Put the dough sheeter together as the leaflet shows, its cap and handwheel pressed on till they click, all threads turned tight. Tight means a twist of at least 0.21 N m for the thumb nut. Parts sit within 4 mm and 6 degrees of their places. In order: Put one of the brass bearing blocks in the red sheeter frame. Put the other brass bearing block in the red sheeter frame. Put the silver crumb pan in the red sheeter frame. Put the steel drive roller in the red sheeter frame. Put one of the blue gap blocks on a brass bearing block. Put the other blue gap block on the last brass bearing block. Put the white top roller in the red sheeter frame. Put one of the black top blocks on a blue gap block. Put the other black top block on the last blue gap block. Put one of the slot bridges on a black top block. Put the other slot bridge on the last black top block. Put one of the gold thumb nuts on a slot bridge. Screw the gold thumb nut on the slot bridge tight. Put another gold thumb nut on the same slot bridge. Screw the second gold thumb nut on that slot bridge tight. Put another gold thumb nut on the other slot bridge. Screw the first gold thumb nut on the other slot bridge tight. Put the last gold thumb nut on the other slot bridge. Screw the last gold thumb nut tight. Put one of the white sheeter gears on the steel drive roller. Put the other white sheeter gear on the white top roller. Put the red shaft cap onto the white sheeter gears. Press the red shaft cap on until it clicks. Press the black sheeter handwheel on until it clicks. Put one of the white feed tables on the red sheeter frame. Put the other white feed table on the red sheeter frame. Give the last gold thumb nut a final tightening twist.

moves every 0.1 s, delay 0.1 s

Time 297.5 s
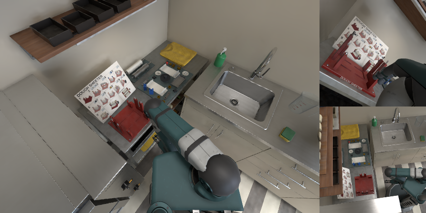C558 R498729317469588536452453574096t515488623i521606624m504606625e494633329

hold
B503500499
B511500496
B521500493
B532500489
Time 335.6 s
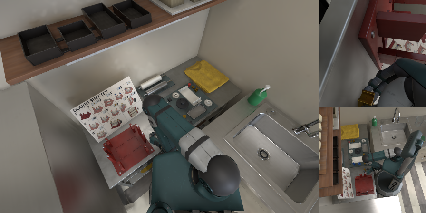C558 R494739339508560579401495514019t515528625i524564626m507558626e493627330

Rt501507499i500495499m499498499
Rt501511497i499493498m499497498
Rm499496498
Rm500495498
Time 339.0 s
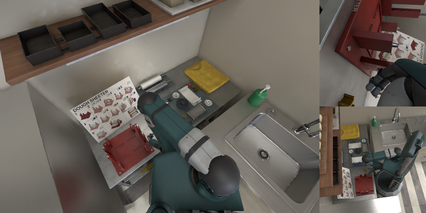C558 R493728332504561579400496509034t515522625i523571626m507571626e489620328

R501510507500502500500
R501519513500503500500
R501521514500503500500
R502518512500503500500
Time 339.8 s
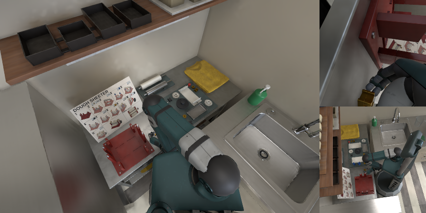C558 R494739339508560579401495514034t515522625i523571626m507571626e493627330

hold
Rt501506500i501494500m500494500
hold
Rt500506500i501494500m500494500
Rt500505500i500493500m500494500
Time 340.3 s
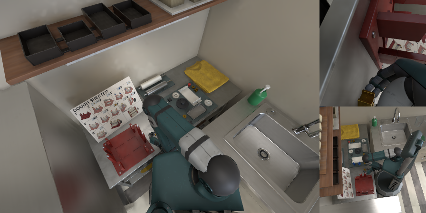C558 R494739339508560579401495514026t515526625i524568626m507567626e493628330

Rt500505500i500493500m500494500
Rt500505499i500492499m500494499
Rt500500499i500497499m500494500
Rm500494500
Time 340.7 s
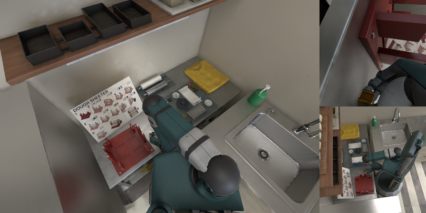C558 R494739339508560579401495514018t515530625i524565627m507560626e493628330

Rm500494500
Rt500501500i500497499
Rt501506499i500495498m500498498
Rt501510498i500494498m499497497
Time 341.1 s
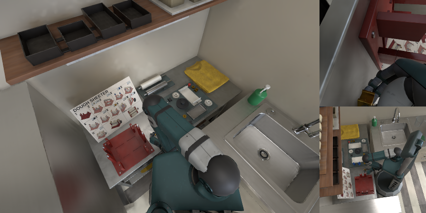C558 R494739339508560579401495514017t515528624i523564626m507555626e493628330

Rt501512497m499496497
hold
Rt501510498i500494499
hold
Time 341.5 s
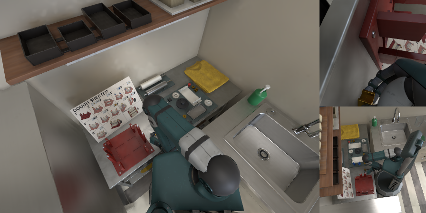C558 R494739339508560579401495514015t515529624i523563625m506556625e493628330

hold
Rt501507498i500496499m500496498
R500500500500500500500t500502499i500499499m500499499
Rt500499500i500501500m500501500
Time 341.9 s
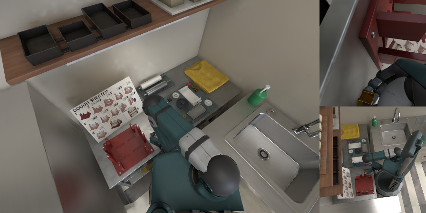C558 R494739339508560579401495514015t515529624i524563626m506556625e493628330

Rt500497500i500504500m500504500
Rt500495500i500506500m500506500
Rt501491500i500510500m500515500
Rt501496500i500506500m500512500
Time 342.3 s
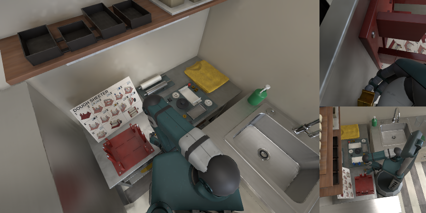C558 R494739339508560579401495514025t515525624i524568625m506561625e493628330

R500499499i500502500
R500494496500499500500t500501500
R500487491500498500500
R499484489500498500500
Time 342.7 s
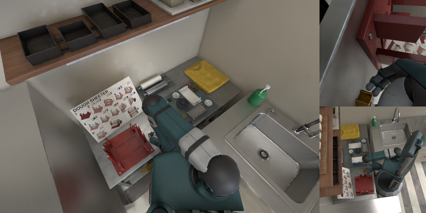C558 R494737338508560579401495513035t515522624i524572626m506571625e493627330

R499484489500497500500
R499484489500497500500
R499485490
R500490493500498500500
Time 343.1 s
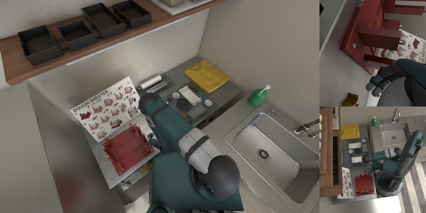C558 R493730333505561579401495509035t515522624i524571626m506571625e490622328

hold
hold
hold
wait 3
R501510507500502500500
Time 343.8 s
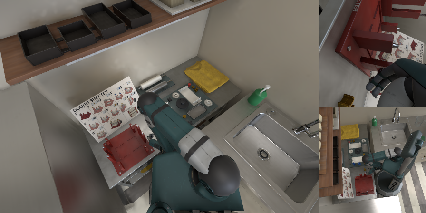C558 R493728332504560580400495508035t515522624i524571626m506571625e489621328

R501520514500504500500
R502522515499504500500
R502519512499503500500
R501514508500502500500
